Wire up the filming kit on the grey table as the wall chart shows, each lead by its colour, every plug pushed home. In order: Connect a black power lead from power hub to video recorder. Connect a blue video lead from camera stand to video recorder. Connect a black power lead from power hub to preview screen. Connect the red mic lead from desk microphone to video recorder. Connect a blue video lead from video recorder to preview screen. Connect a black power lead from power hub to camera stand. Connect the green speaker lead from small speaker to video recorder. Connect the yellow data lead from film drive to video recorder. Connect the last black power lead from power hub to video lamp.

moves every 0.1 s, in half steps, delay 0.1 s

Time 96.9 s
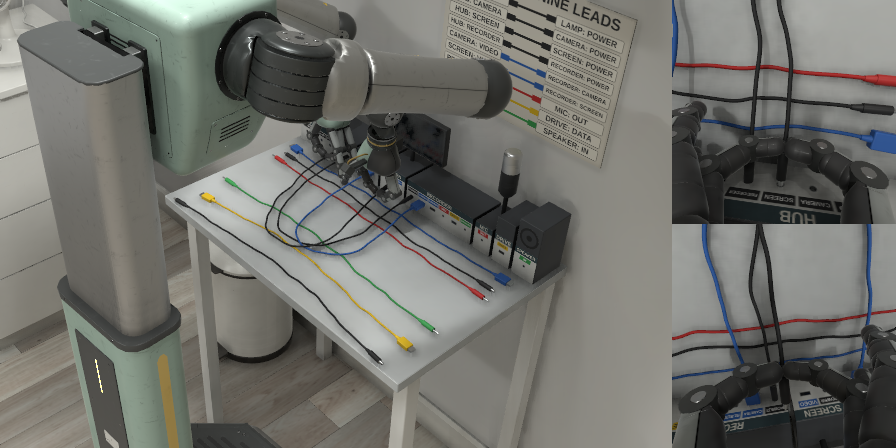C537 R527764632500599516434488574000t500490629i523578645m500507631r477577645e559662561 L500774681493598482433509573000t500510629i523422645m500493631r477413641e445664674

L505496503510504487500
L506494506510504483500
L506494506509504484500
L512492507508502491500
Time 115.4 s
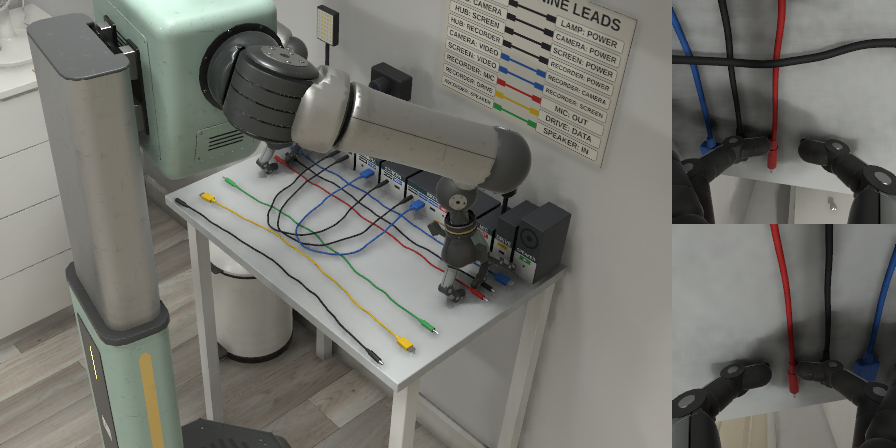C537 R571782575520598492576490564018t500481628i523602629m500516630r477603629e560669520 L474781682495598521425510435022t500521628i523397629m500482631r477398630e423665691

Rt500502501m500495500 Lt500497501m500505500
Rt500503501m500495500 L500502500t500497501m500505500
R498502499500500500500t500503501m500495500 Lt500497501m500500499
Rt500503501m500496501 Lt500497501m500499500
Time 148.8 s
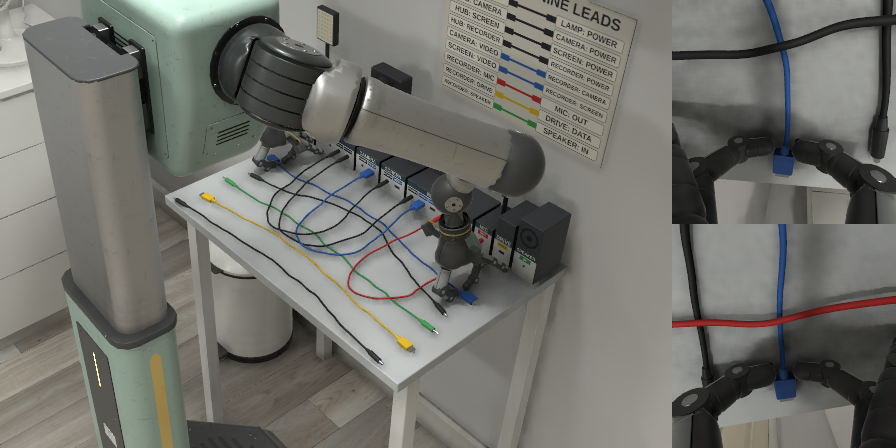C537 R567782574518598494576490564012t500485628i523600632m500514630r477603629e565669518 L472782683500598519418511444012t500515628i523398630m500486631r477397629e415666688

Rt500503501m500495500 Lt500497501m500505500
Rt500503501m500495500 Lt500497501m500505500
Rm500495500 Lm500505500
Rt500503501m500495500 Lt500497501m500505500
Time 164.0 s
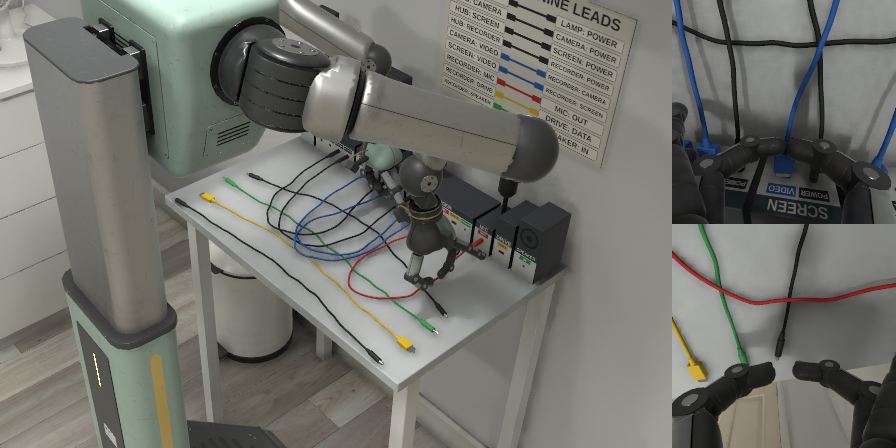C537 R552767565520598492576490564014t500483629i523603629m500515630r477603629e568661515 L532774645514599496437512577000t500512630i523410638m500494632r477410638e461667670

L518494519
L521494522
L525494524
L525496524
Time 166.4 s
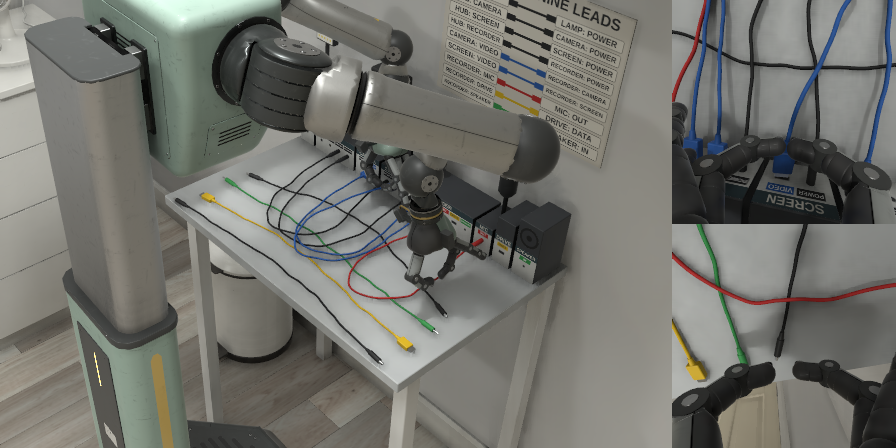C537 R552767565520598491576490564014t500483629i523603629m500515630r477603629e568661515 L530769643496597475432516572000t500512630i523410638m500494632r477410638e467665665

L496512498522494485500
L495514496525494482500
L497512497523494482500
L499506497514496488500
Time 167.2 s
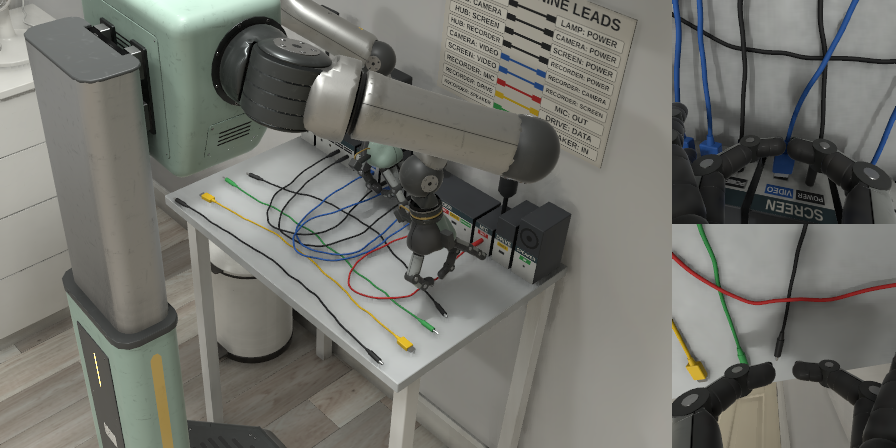C537 R552767565520598491576490564014t500483629i523603629m500515630r477603629e568661515 L531773643510599493430512571000t500512630i523410638m500494632r477410638e461667670

L499506502504500491500
L498504504503500493500
L501500503
L503502503
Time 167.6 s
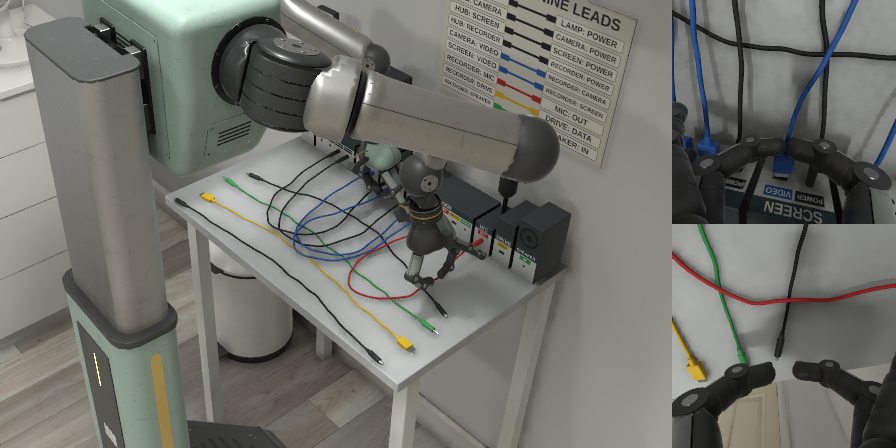C537 R552767565520598491576490564014t500483629i523603629m500515630r477603629e568661515 L531774644514599495431514571000t500512630i523410638m500494632r477410638e459668671

L503502503
L503498503
L505496504
hold
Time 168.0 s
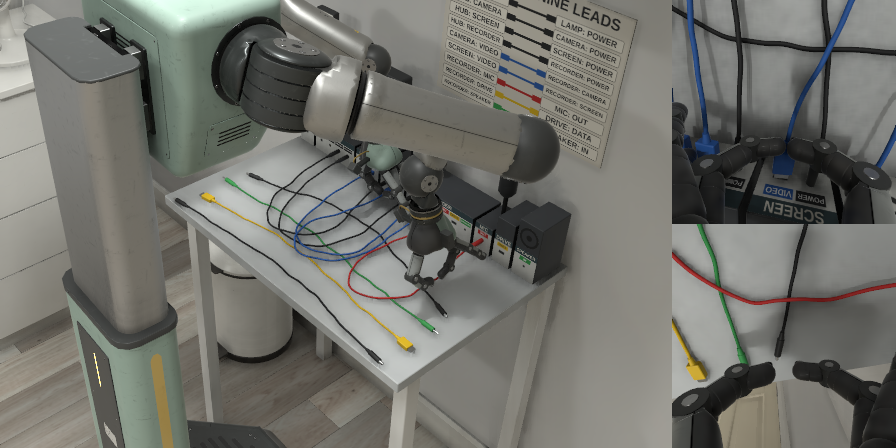C537 R552767565520598492576490564014t500483629i523603629m500515630r477603629e568661515 L532774644514599495431514571000t500512630i523410638m500494632r477410638e459668670

hold
L504496506511504494500e507490499
L506496507517508490500
L509496510512506492500
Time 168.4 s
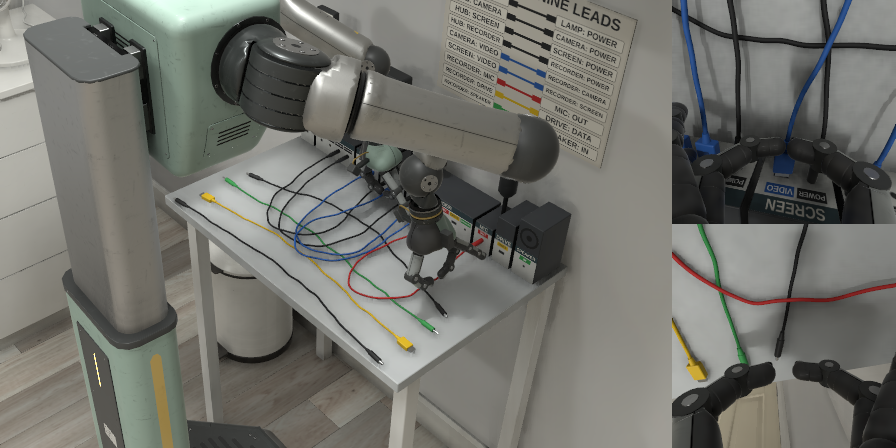C537 R552767565520598492576490564014t500483629i523603629m500515630r477603629e568661516 L532774644517598501433511574000t500512630i523410638m500494632r477410638e460667671

L512496514
L516494518
L520494519
L523494523
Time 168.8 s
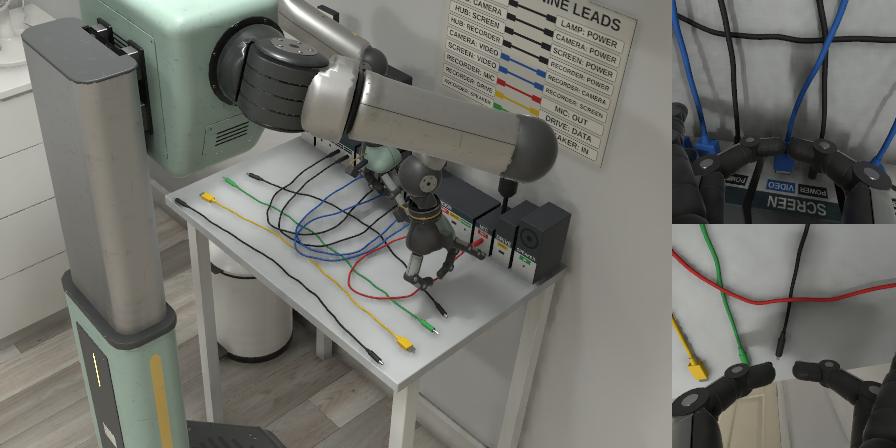C537 R552767565520598492576490564014t500483629i523603629m500515630r477603629e568661516 L533774645518598502434510575001t500512630i523410638m500494632r477410638e460667670

L525496524
hold
hold
L510498511
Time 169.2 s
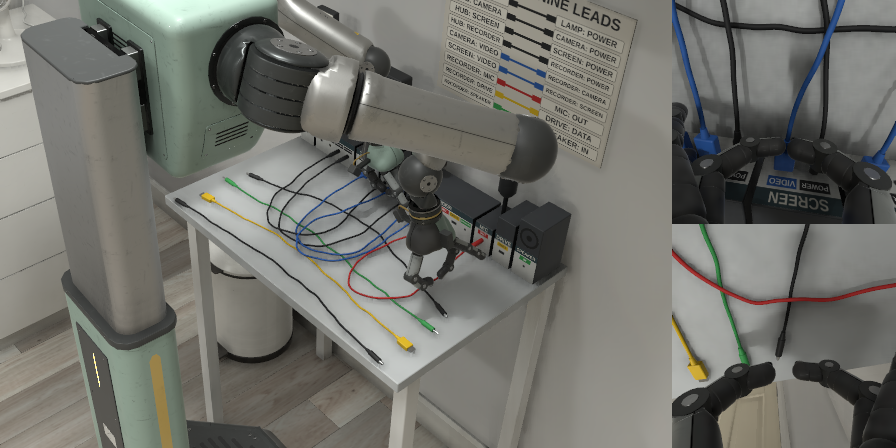C537 R552767565520598492576490564014t500483629i523603629m500515630r477603629e568661516 L534774646518598502434510575001t500512629i523410638m500494632r477410638e461667670

L503500503
L498500499
L494500498
L494500498500500500500
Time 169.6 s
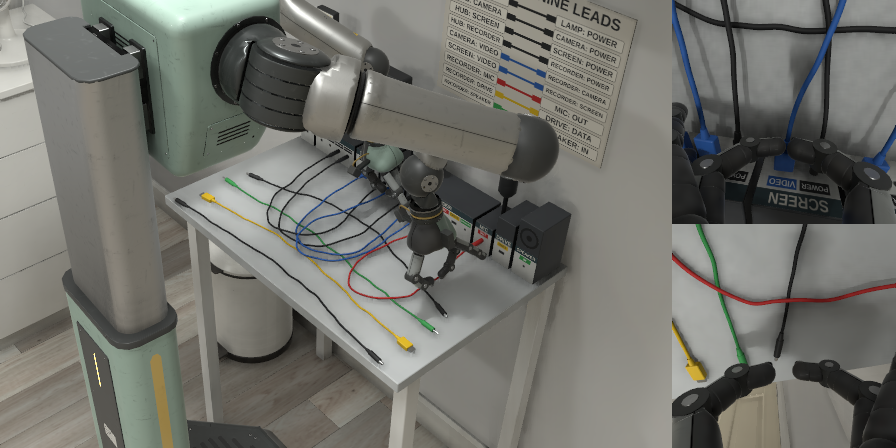C537 R553767566520598491576490564014t500483629i523603629m500515630r477603629e568661516 L534774646519598503434511574001t500512630i523410638m500494632r477410638e460667671

hold
hold
L496500498
Lm500505497r500499500
Lt500498499i500497498m500502498r500497498
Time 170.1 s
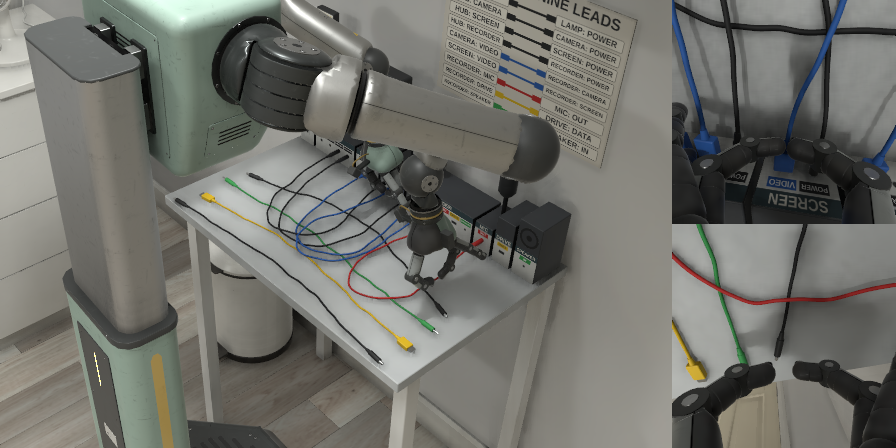C537 R552767565520598491576490564014t500483629i523603629m500515630r477603629e568661515 L533774645519598503434510574000t500512630i523410638m500494632r477409638e460667671

Lt500502499i500491494m500496499r500492495
Lt500505499i500490492m500492499r500490492
Li500491493m500491499r500491493
Lt500505500
Lt500504500m500497500r500496496
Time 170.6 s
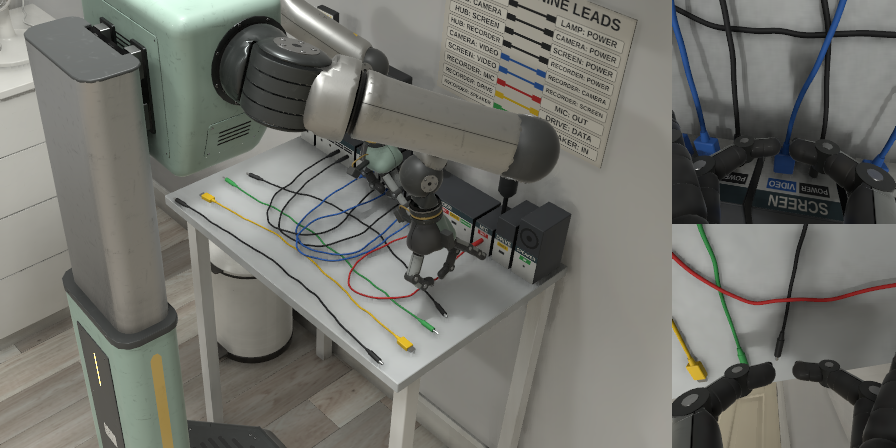C537 R552767565520598491576490564014t500483629i523603629m500515630r477603629e568661515 L533774645519598503434510574011t500515629i523401632m500487630r477401632e460667670

Lt500502500i500496496
L498496499t500501501i500497497
L494482498t500501501r500496496
L488464493t500500501i500496497r500496496
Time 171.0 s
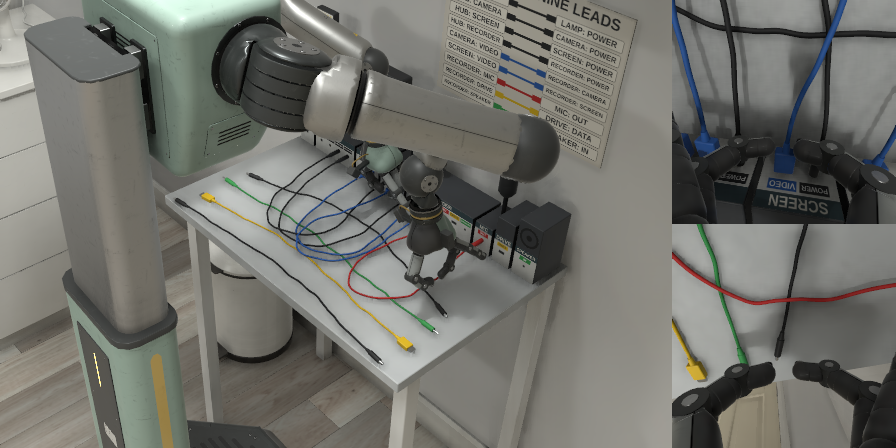C537 R552767565520598491576490564014t500483629i523603629m500515630r477603629e568661515 L533773645519598503434510574015t500518629i523400631m500485630r477400632e459667671

L472452490t500499500
L452450490500494500500i500497498
L434458496500474500500e463484530
L424468504500454500500e459490528
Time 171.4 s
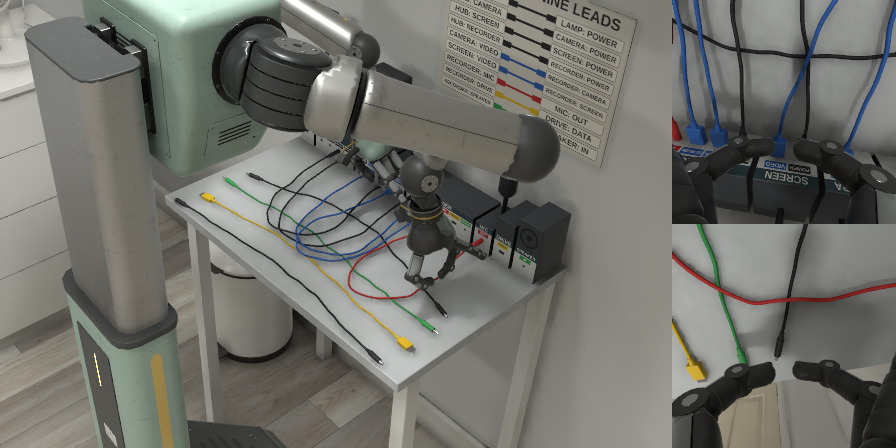C537 R552767565520598491576490564014t500483629i523603629m500515630r477603629e568660515 L523763643519598505428510568015t500517629i523396628m500485630r477400632e453663677

L420478513502446501500i500501501
L420486518502446501500
L419490522502444501500
L417494525502444501500
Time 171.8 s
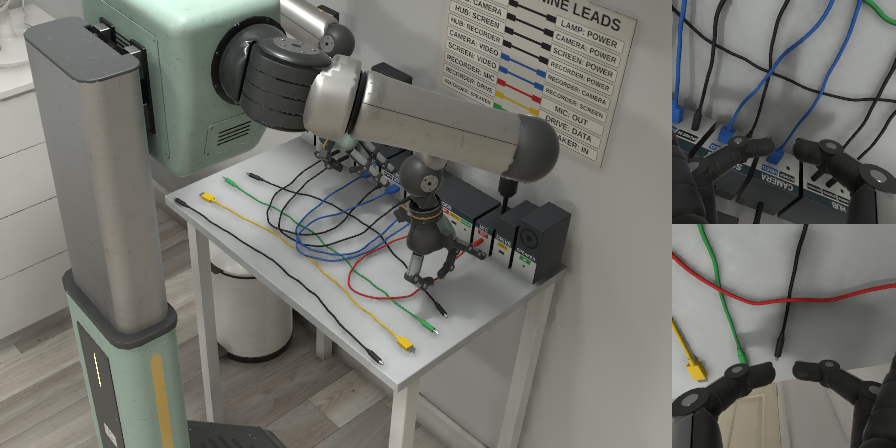C537 R552767565520598491576490564014t500483629i523603629m500515630r477603629e568661515 L506760648515598513406510533015t500517629i523398629m500485630r477400632e442663683

L419498526502446501500e462490518
L421502527500446500500e469478517
L424502530502444501500e471476518
L422506529502444501500e469480515
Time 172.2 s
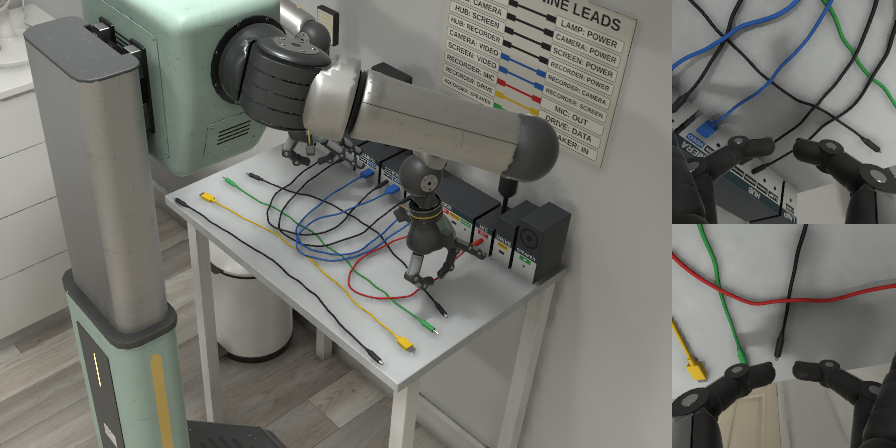C537 R552767565520598491576490564014t500483629i523603629m500515630r477603629e568661515 L489760654509598518401510492015t500517629i523397629m500485630r477400632e434660687

L422508529502444501500e461490514
L421510531502446501500e451500512
L423512532502446501500e448504510
L427516532500446500500e449504506
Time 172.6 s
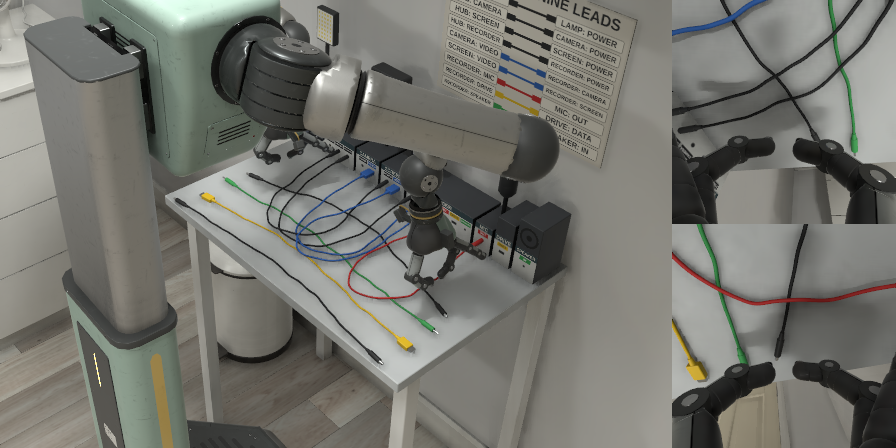C537 R552767566520598491576490564014t500483629i523603629m500515630r477603629e568660515 L472762662500598521412510453015t500517629i523397629m500485630r477400632e423659690

L441520525500454500500
L457520519502466501500
L477512508502482501500
hold
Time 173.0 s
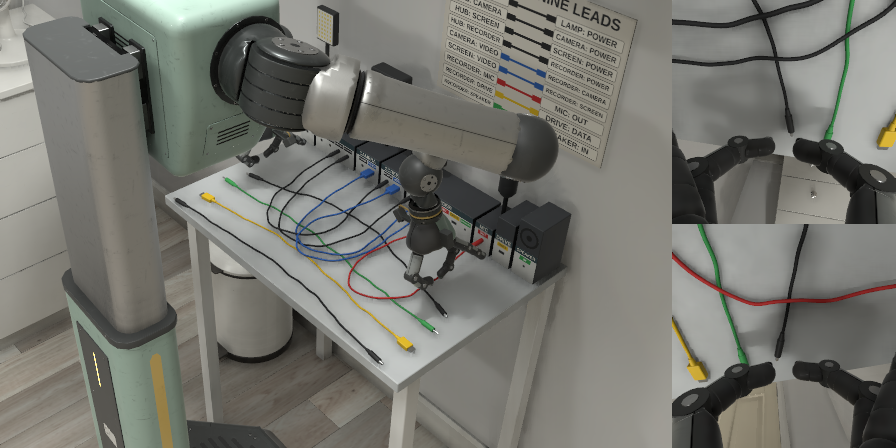C537 R552767566520598491576490564014t500483629i523603629m500515630r477603629e568661515 L462766666494598521428510432015t500517629i523397629m500485630r477400632e416660690

hold
hold
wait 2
L501498498
hold
